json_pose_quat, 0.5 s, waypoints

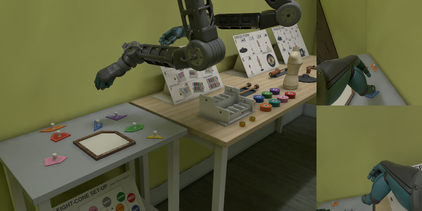R 340 -143 329, 37 76 -54, 90 -44 0, 50, tips 15 14 124, 21 79 125, 4 79 126, -12 80 122. L 442 203 184, 52 -19 -83, -36 -93 -1, 15, tips 15 -25 124, 16 -68 125, 6 -43 74, -10 -40 66. Base. Camera -446 1091 580, 52 -77 -37, -83 -55 -2
{"right": {"position": [0.340, -0.143, 0.329], "rotation": [0.254, -0.743, -0.465, -0.409], "gripper": 0.050, "thumb": [0.015, 0.014, 0.124], "index": [0.021, 0.079, 0.125], "middle": [0.004, 0.079, 0.126], "ring": [-0.012, 0.080, 0.122]}, "left": {"position": [0.442, 0.203, 0.184], "rotation": [0.050, 0.940, -0.174, 0.288], "gripper": 0.015, "thumb": [0.015, -0.025, 0.124], "index": [0.016, -0.068, 0.125], "middle": [0.006, -0.043, 0.074], "ring": [-0.010, -0.040, 0.066]}, "base": [0.000, 0.000, 0.000]}

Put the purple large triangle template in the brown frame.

{"left": {"position": [0.441, 0.202, 0.184], "rotation": [0.051, 0.940, -0.174, 0.288], "gripper": 0.016, "thumb": [0.015, -0.026, 0.125]}, "base": [0.021, 0.079, -0.220]}
